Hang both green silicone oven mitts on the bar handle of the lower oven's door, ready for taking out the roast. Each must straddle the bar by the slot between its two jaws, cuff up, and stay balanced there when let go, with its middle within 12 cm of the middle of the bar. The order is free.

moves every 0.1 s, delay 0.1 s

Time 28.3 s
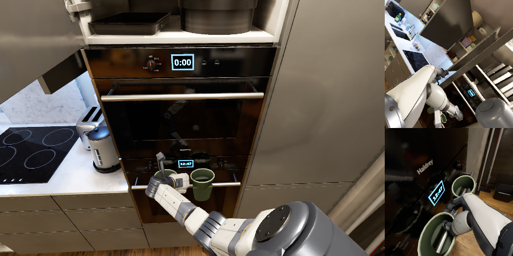C537 R484667381473574561596517521017t515531624i524562625m506563625r490541558l478540553e514610297 L443506242550511586586499449096t515512623i521394624m504394625r487393622l472396602e406556166

R501496500t500492500i500509500m500508500r500501505
R502487500l500499504
R504479498
R505474492r500500502
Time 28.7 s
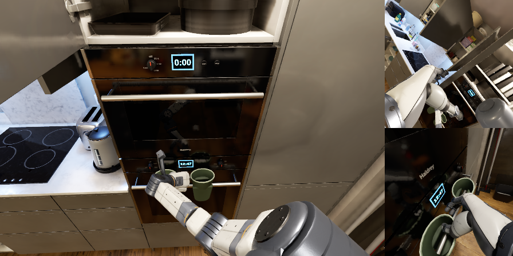C537 R484664381473574561596518521032t515523624i524570625m506570625r490541564l478539559e515611296 L443506242551511586586499449096t515512623i521394624m504394625r487393622l472396602e407556165

R506472482l501500501e518508488
R506472470r500499501e522509483
R507472463r500499501e526508484
R507473460e524506484
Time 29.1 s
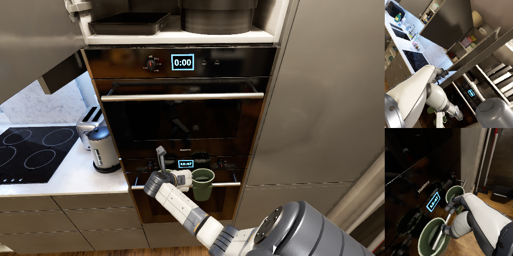C537 R487651371473574561596517521034t515522624i524571625m506571625r490541565l479539560e522614291 L443506242551511586586499449096t515512623i521394624m504394625r487393622l472396602e406556166

R507474461e519505483
R506476465
R505481472
R503487481
